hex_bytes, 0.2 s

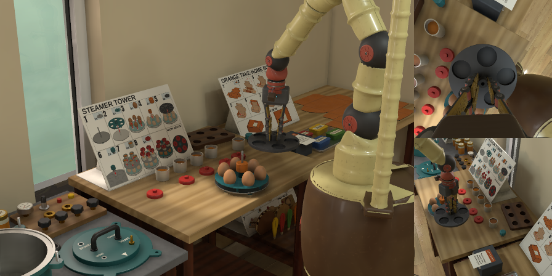R 245 791 2092, 0 100 0, 97 0 -24, 22. Base. Camera 928, 0 36 93, 100 0 0

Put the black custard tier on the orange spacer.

6617236BB800800800E7F800800800
